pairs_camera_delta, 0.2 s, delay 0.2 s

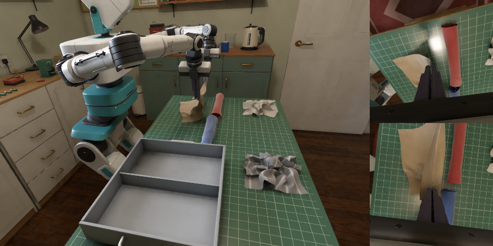R 59 -130 958, 11 70 71, 97 9 -24, 2. L 122 -248 1154, -5 97 25, 95 12 -29, 2. Base. Camera 508, -5 -86 -50

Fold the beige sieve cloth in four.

R: position x=+9 y=+4 z=+2 rotation rx=+0.1 ry=+0.3 rz=+0.2 grip=+2 | L: position x=+9 y=+4 z=+2 rotation rx=+0.4 ry=+0.6 rz=-0.2 grip=+1 | base forward=+0 left=+0 turn_left=+0.0
